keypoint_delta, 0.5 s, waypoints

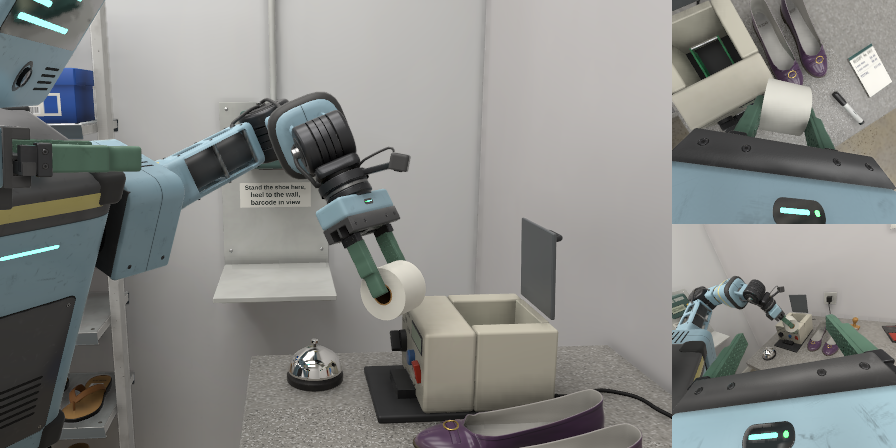R -213 54 602, 78 7 62, 63 -2 -78, 110. L 70 242 841, 42 85 -32, -60 -1 -80, 52. Camera 433, 0 19 98, 100 0 0

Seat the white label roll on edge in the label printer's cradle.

R500500500 L628504530561504570478502579
